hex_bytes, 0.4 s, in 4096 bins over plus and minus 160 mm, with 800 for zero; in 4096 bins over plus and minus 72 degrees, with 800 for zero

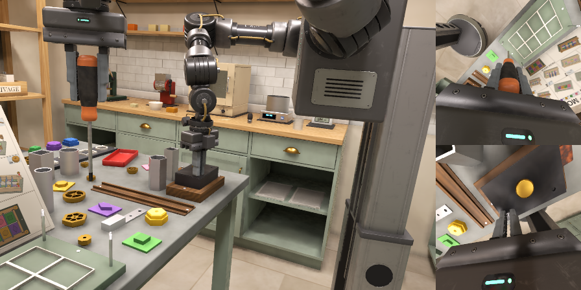R -36 307 907, 1 100 0, 66 0 75, 8. L -200 59 517, 0 100 0, -98 0 -17, 29. Base. Camera 388, 2 24 97, 100 -7 0

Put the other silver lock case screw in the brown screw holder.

7FD8067FE8088092D0F40800800800800800800FF7800800800
